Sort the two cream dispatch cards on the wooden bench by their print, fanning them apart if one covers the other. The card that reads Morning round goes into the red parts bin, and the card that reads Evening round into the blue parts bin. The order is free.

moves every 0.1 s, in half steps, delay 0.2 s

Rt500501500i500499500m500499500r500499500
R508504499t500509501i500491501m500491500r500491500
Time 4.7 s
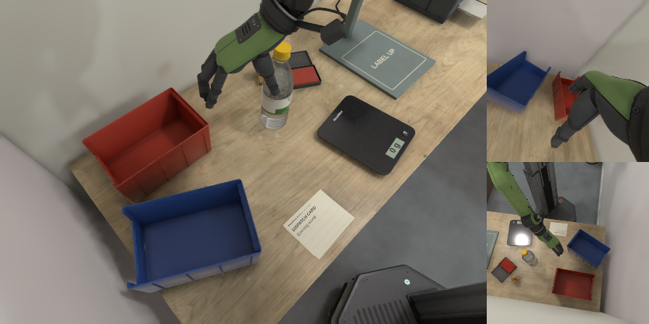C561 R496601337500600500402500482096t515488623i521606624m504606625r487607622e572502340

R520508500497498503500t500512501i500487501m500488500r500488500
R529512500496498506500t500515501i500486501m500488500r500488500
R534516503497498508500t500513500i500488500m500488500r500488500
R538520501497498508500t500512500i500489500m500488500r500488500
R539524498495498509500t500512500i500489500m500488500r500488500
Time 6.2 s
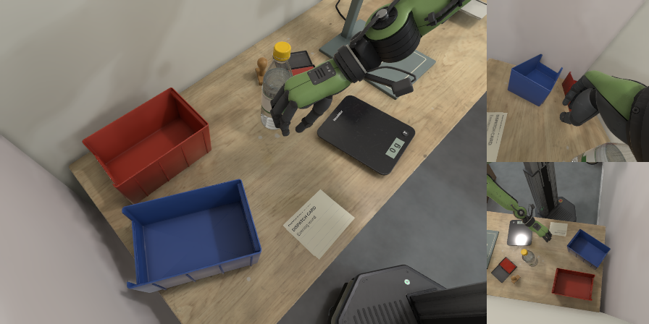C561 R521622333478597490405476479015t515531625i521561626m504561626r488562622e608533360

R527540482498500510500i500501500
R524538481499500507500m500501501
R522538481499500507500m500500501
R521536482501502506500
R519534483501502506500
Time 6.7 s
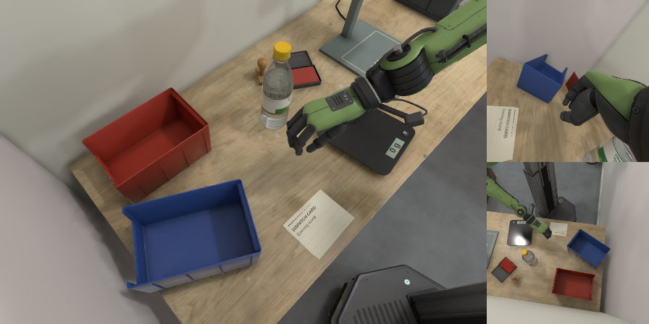C561 R529633327470595489408468479013t515533624i521561625m504561625r488562622e622553357

R517532484500500504500
R517530484500500504500
R515528485500500504500
R512526484500500504500
R511524484
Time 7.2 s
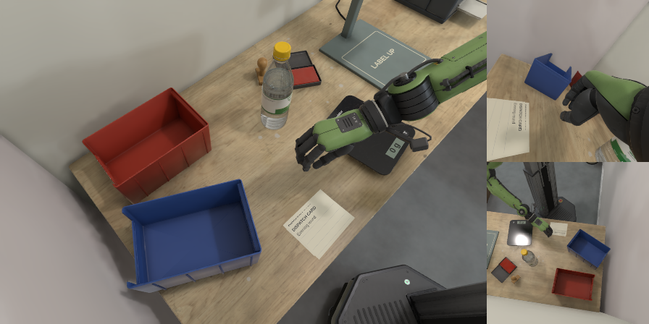C561 R533641323465593489409463480013t515533624i521561625m504561626r488562622e631566350

R510522487501502502500
R509522490501502502500
R509518490502500504500
R509516490
R506510493
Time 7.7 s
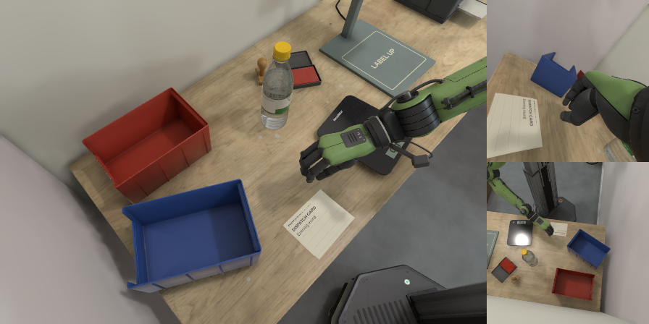C561 R536648319462592490410461480013t515533624i521561625m504561626r488562622e636575344

R503504497
hold
hold
R498516496502504504500
R497534493501506506500
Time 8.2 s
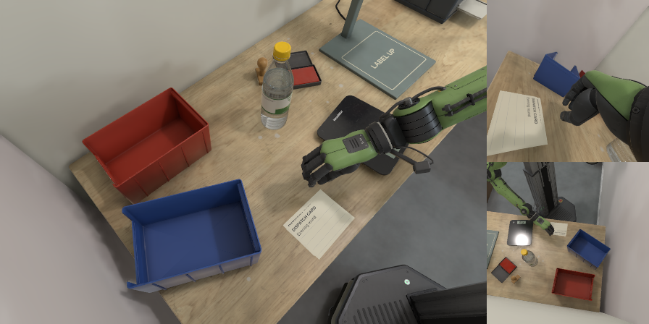C561 R537650318461592490410460480013t515533624i521561625m504561626r488562622e637577342

R495544489501508506500
R493544488502508505500
R493540490503506503500
R497534493503506501500
R498524496
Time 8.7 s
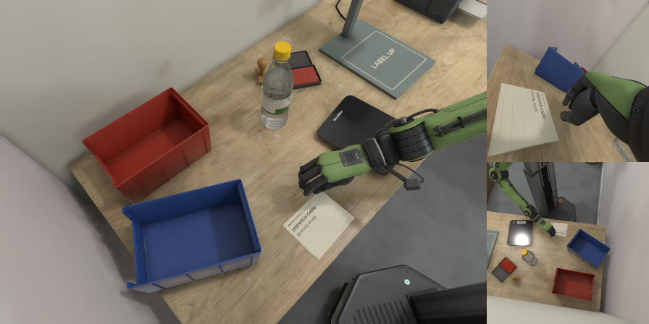C561 R535659316457590493411457484013t515533624i521561625m504561626r488562622e638587333

R499516498
R500512500501502502500
R500510500
hold
R500504500
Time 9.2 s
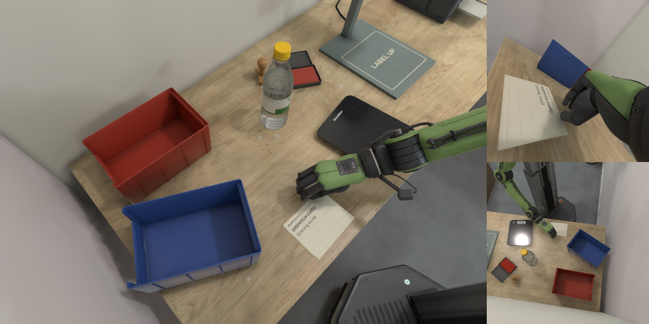C561 R535665315456590495411456486012t515534624i521561625m504561626r488562622e637592327

Rt500498501
Rt500497501
Rt500496501
Rt500495501
R504502498
R508498494499500498500t500494501
R513498490
